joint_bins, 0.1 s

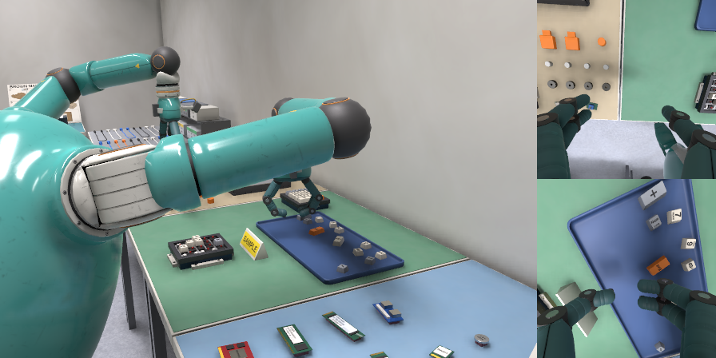R joints 121 63 -82 98 99 -87 104, 542 -158 55, 1 -2 -100, 73 -69 3, 26, tips 0 -22 130, 12 21 130, -12 21 131. L joints 129 75 -73 109 -69 99 -49, 473 186 171, 1 0 -100, -41 -91 0, 97, tips 0 58 145, 12 -57 146, -12 -57 147. Torso joints 343. Base. Camera -238 -799 417, 71 65 -26, 67 -74 -3

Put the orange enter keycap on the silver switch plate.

127 126 127 116 128 129 154 54 128 128 128 128 128 128 128 128 128 128 128 128 128 128 128 128 198 128 128 128 128 128 128 128 128 128 128 128 128 128
